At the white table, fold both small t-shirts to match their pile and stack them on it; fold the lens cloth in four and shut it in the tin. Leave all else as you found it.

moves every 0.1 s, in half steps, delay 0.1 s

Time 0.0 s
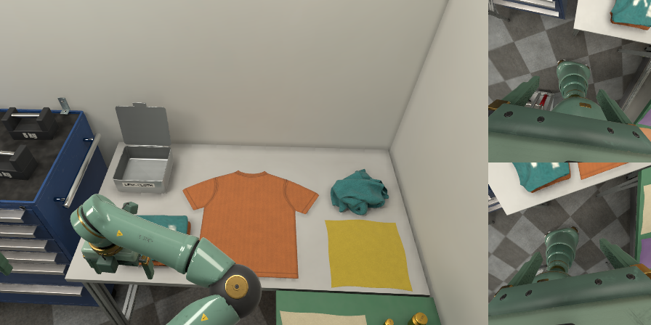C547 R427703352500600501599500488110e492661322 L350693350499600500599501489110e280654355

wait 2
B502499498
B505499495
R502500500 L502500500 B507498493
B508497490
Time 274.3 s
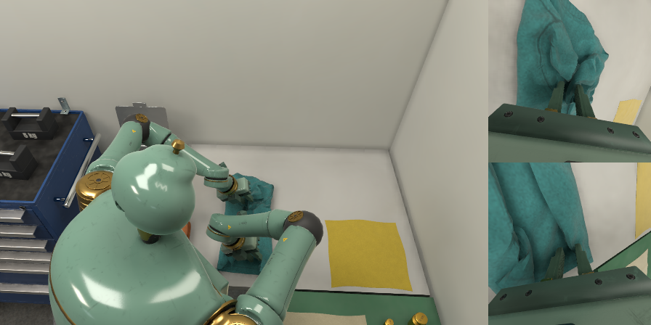C547 R504780402548588503588453490022e530690372 L498775459545586522589454497022e412696468

R476482501502502500500e494498504 L472476500
R484470501504508508500 L474466496494496506500
R494462500503516514500 L476458493487490513503
R502460500505522518500 L481458489485488517500
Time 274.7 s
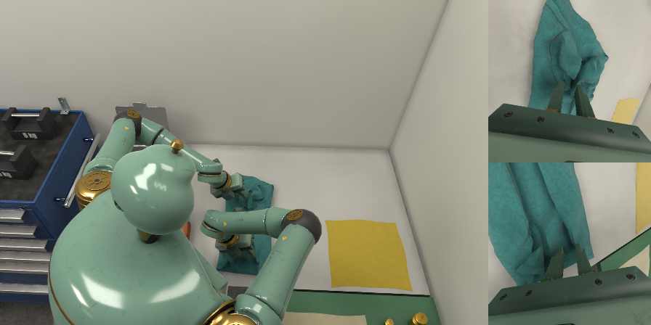C547 R500774403543590501589458483022e532688371 L492769458541589519591458502022e407691469

R500464498505524520503 L483464487485488519500
R500468498505524520500 L483468483483486517500
R502470500505524518500 L485470479483484515500
R506472500503526518500 L485472475483482513500
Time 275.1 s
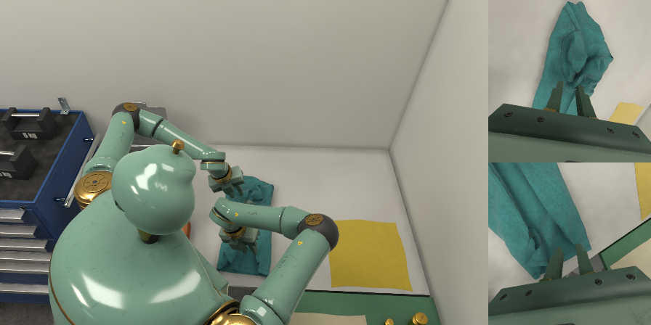C547 R501767403529596499590473465025e540687365 L488761455528595512594470516025e408685469

R508474498503526518500 L486476473483482513503
R512476501503528518500 L484476469483480511500
R514476501501528516504 L484478465483478511500
R516478501499528516500 L484478461483476509500
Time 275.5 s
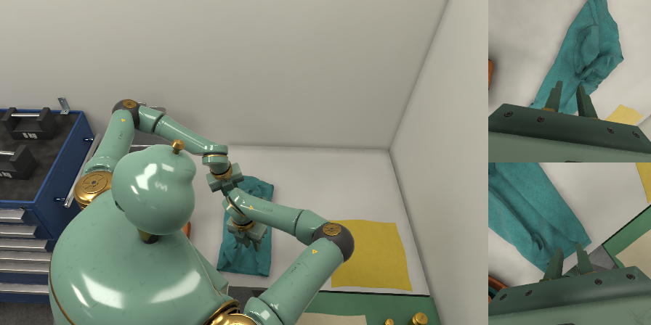C547 R503762403515599496584485447028e547687359 L485756448519598503592481533028e409683469

R518480501499526516500 L485480457485476509500
R522482501499528516500e528516466 L485482455486476507500
R522482499499528516500 L487484453486476507504
R524484499499528516500 L487488451486474505500
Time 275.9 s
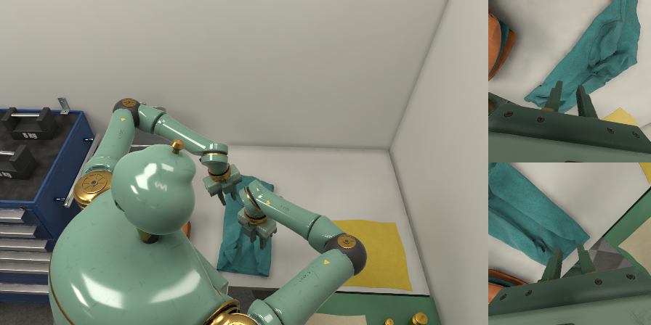C547 R508757403502600493572494431029e553690352 L482753438513599495585491551032e410683469

R524486501499526514504 L489490451486474503500
R520490503497524512500 L491494457488478503500e506502500
R516494501497520510500 L492496463490482503500
R514496501500514508500 L494496472492486502500
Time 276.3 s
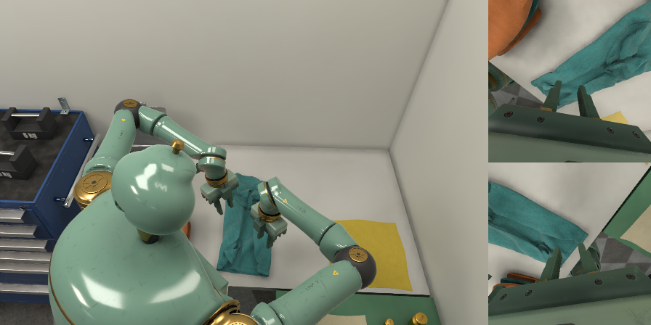C547 R513755403491599492559499419033e556692347 L480751429512599489576498565032e411683469

R510496501500510504500 L495498480494490502500
R506498500500506502500 L497500488
L498500496500498500500
hold
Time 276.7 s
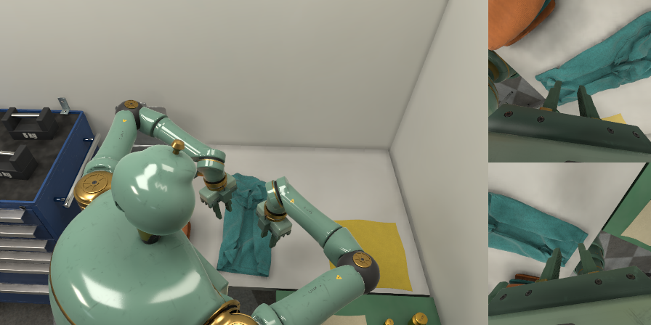C547 R514755404488599493555501416033e557692346 L479751427512598487572500569032e411684469

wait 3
R498498498
R500498496 L502498498 B500500501
R502498496500502500500 L504498496500502500500 B500500503
R502500494 L506498496 B500500505
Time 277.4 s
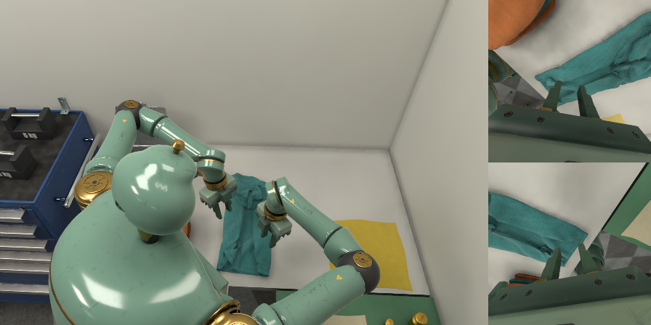C547 R514755403488599493555500416033e558692346 L479751427512598488572500569032e411684469

R504500494500502500500 L506500496500502500500 B500500506
R506500492500502500500 L506500494500504500500 B501499507
R507498490500504500500 L508500494500504500500 B501499509
R509500486500506500500 L512498493500504500500 B500499511
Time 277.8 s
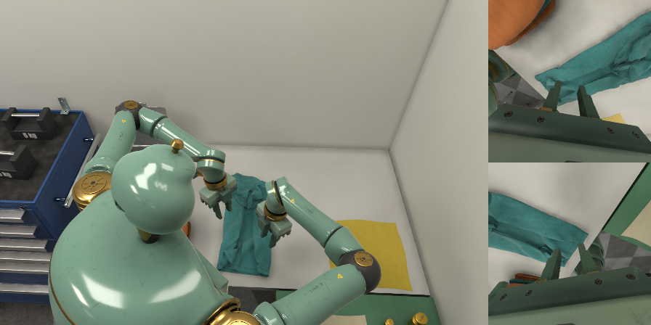C547 R514755404488599493555501417033e559692346 L479751427512598487572500569032e411684468

R507500486 L512498493500504500500 B500499512
R509498485500504500500 L513498491500506500500 B501500513
R511498485500506500500 L517500491500506500500 B501500514
R513500485500508500500 L519500491500506498500 B501499516
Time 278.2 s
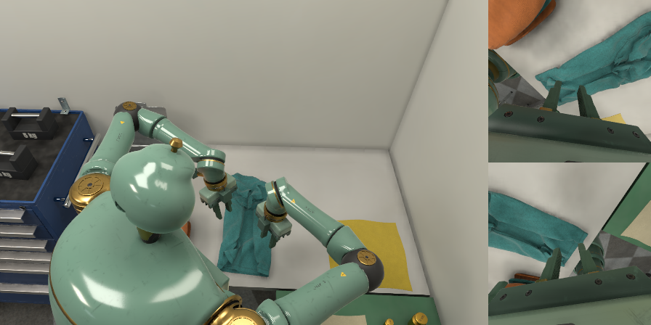C547 R514755403488599493555501416033e561692348 L479751426512599487572500569032e410684467

R513500481498506500500 L519498489500506498500 B501499517
R513498479498506500500 L519498489500508500500 B501499518
R513498481500508500500 L519500489500508500500 B501499519
R513500481500508500500 L521500489500508500500 B501499520
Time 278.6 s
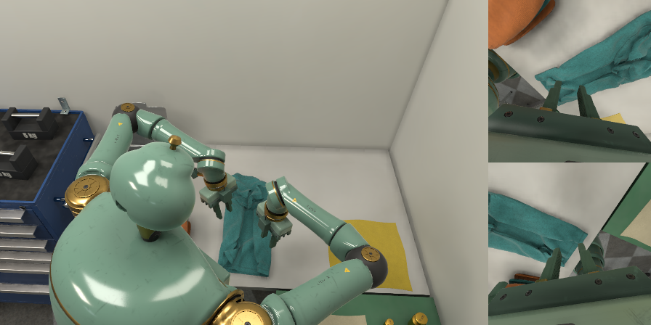C547 R514755404488599492555500417033e564693350 L479751427512598487572500569032e409684465

R515500477500508500500 L523498487500508500500 B501499520
R517498477500508500500 L523498485500508500500 B501498521
R515498477500510500500 L525500485500508500500 B501498522
R518500475500510500500 L525500485500510500500 B501499524
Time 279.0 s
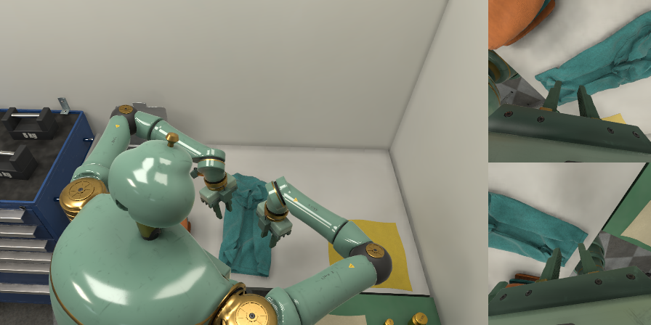C547 R514755404488599493555501416033e567693352 L479751426512598487572500569032e408684463

R518500475500508500500 L525498487500510498500 B501499524
R516500475500508500500 L525498487500510498500 B501499524
R518500473500510500500 L527500484500510500500 B501499524
R520498473498510500500 L527500484500510500500 B501498525
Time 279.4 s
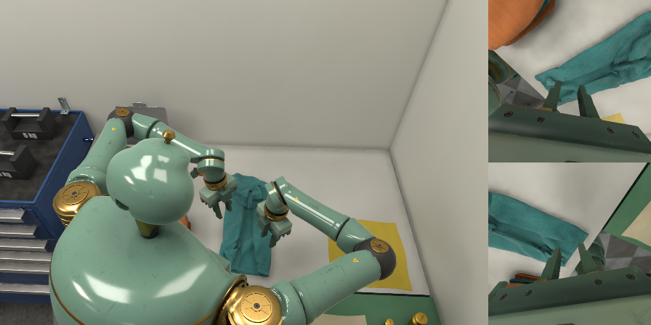C547 R514755404488599493555501417033e570693355 L479751427512598487573500569032e406684460

R518498473498510500500 L527500486500508500500 B501498525
R518500473500510500500 L525498485500508500500 B501499524
R518500473500510500500 L525498485500510498500 B501499525
R518498475500510500500 L527498486500510498500 B501498525
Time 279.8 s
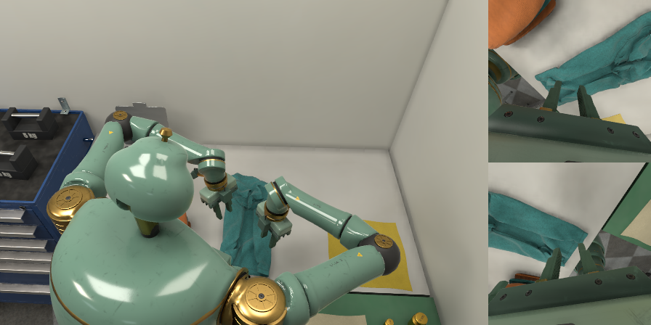C547 R514755404488599493555501416033e572693358 L479751427512598487572500569032e405685456

R518498475500510500500 L527500486500510500500 B502498524
R520500473500510500500 L527500484500510500500 B502499524
R518500475498508500500 L525500487500510500500 B501499524
R516498475498508498500 L523498487500508500500 B501499523
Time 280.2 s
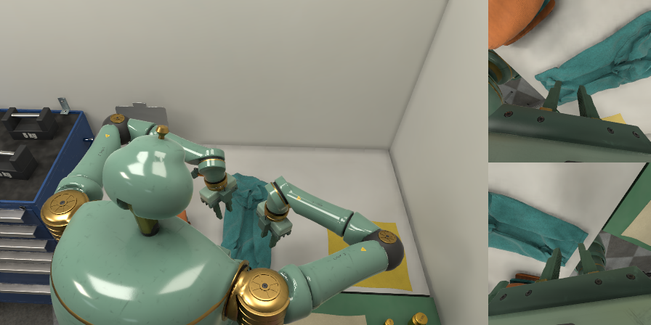C547 R514755404488599493555501416033e575693361 L479751427512598487572500569032e404685453

R516498475500508498500 L523498485500508498500 B501499522
R517500477500508500500 L525498485500508498500 B501499522
R515500479500508500500 L523500487500508500500 B501498521
R513500481500508500500 L521498489500508500500 B501498520
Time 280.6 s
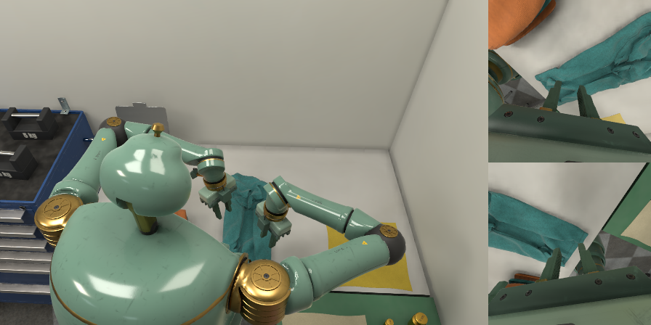C547 R514755404489599493555500417033e577693364 L479751427512598487572500570032e403685450

R515500479500508500500 L521498489500508500500 B501499519
R513498481500508500500 L519498489500508500500 B501499518
R511498483500506500500 L517500489500506500500 B501499517
R511500485500506500500 L517500491500506500500 B501499516
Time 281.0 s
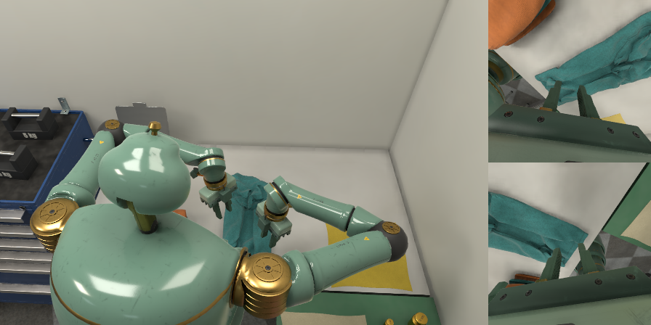C547 R514755404488599493555500417033e578692366 L479751427512598487572500569032e402685447

R511500485500506500500 L517500491500506498500 B500499514
R511498485500506500500 L514498493500504498500 B500500513
R509498486 L512498493500504500500 B501500512
R507500488498504500500 L510498493500504500500 B501499511
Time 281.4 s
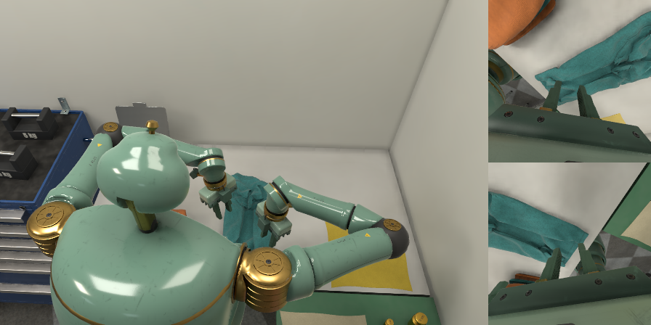C547 R514755404488599493555501417033e579692367 L479751427513598487572500570032e401685445

R507500490498504500500 L510500495500504500500 B500499509
R507498490 L508500494 B500500507
R504498492500502500500 L504498494500502500500 B500500506
R502500496500502500500 L502500498500502500500 B500500505
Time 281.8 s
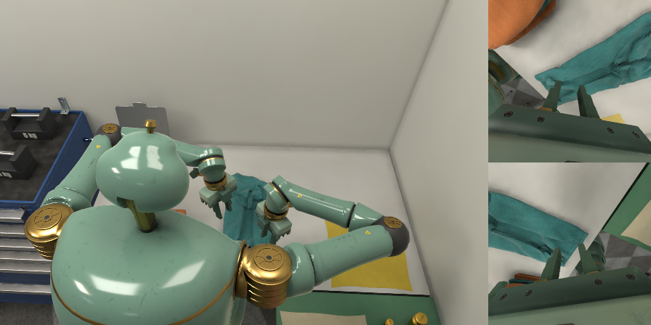C547 R514755404488599492556500417033e580692368 L479751427512598487572500570032e401685443

L504500498 B501500503
R500500496
hold
hold
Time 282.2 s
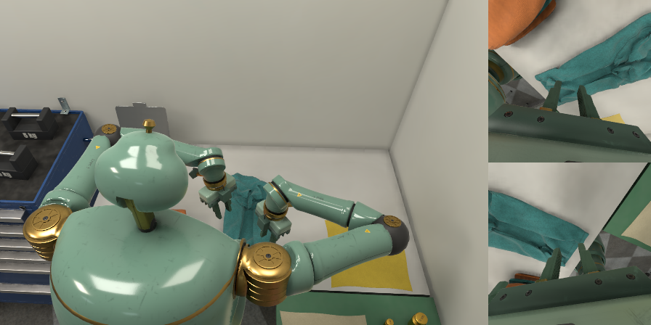C547 R514755404488599492556500417033e580692368 L479751427512598487572500570032e401685443

hold
hold
R502502494500508502500 L497502488498492498500
R503502488500516504500 L494504474498484496500
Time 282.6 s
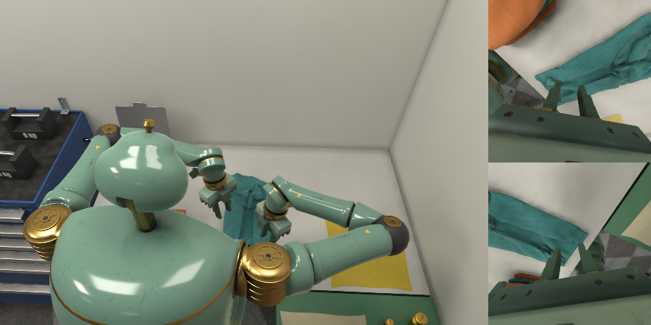C547 R514755404488599492555500417033e580692368 L479751427513598487571500570032e401685443

R505504484498524508500 L490508459498478494500
R507508482497528510500 L489510451496472494500
R507512480497532510500 L489512451494470494500
R503512480497532510500 L489514451496470492500
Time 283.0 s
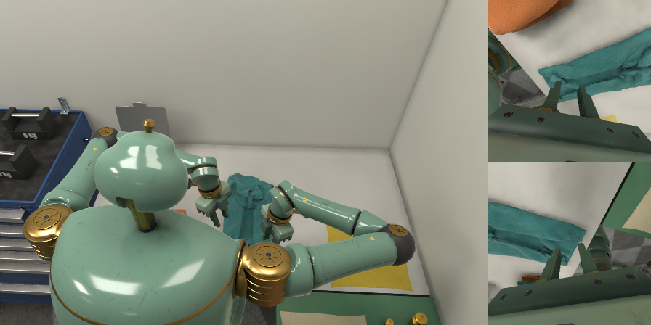C547 R515757401481598494539502408033e583693359 L476753418519597488557499582032e397690444

R503512480497532510500 L489518449496470492500
R503514482497532510500 L491520447494468494500
R503520482497532510500 L493522449494468494500
R501524482497530510500 L493526451496470492500
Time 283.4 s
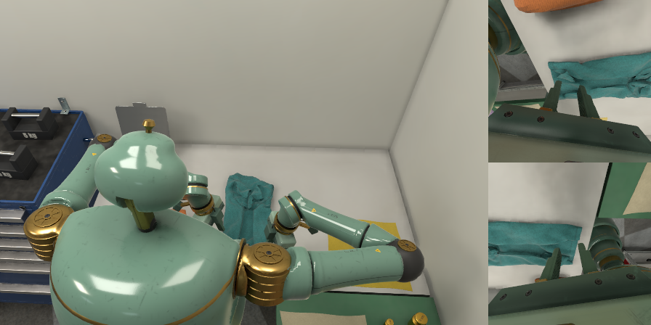C547 R516760397473596497515502401033e584693350 L474758407527596491536499593032e395698443

R499530482497528510500 L493534451496472492500
R497538484498526508500 L493540455496474494500
R497546490498518504500 L500550468496482496500
R492552496500510502500 L505556482498492498500
